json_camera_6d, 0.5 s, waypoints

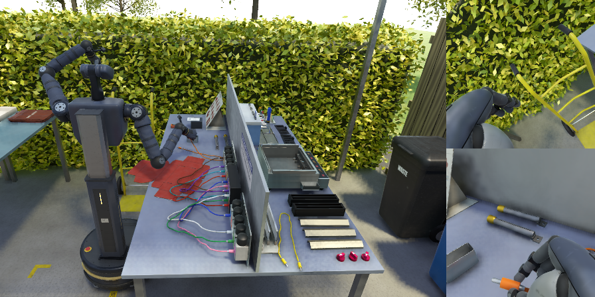R -254 -86 2242, -23 43 87, 95 -10 30, 1, tips 16 36 124, 16 59 125, 7 45 62, -10 43 56, -22 42 51. L -917 -567 2137, -4 89 45, 6 45 -89, 96, tips 15 12 123, 21 -106 124, 4 -106 125, -13 -107 122, -28 -104 102. Base. Camera 1081, 4 -89 -45
{"right": {"position": [-0.254, -0.086, 2.242], "rotation": [-0.218, -0.897, 0.384, 0.948, -0.101, 0.302], "gripper": 0.001, "thumb": [0.016, 0.036, 0.124], "index": [0.016, 0.059, 0.125], "middle": [0.007, 0.045, 0.062], "ring": [-0.010, 0.043, 0.056], "little": [-0.022, 0.042, 0.051]}, "left": {"position": [-0.917, -0.567, 2.137], "rotation": [0.998, 0.009, 0.069, 0.057, 0.451, -0.891], "gripper": 0.096, "thumb": [0.015, 0.012, 0.123], "index": [0.021, -0.106, 0.124], "middle": [0.004, -0.106, 0.125], "ring": [-0.013, -0.107, 0.122], "little": [-0.028, -0.104, 0.102]}, "base": [0.000, 0.000, 0.000]}

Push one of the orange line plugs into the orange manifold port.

{"right": {"position": [-0.205, -0.092, 2.216], "rotation": [0.072, -0.901, 0.427, 0.997, 0.064, -0.033], "gripper": 0.000, "thumb": [0.018, 0.052, 0.119], "index": [0.019, 0.045, 0.120], "middle": [0.007, 0.045, 0.063], "ring": [-0.011, 0.043, 0.056], "little": [-0.022, 0.042, 0.051]}, "left": {"position": [-0.918, -0.566, 2.137], "rotation": [0.998, 0.009, 0.068, 0.057, 0.451, -0.891], "gripper": 0.096, "thumb": [0.015, 0.012, 0.123], "index": [0.021, -0.106, 0.124], "middle": [0.004, -0.106, 0.125], "ring": [-0.013, -0.107, 0.122], "little": [-0.028, -0.104, 0.102]}, "base": [0.000, 0.000, 0.000]}
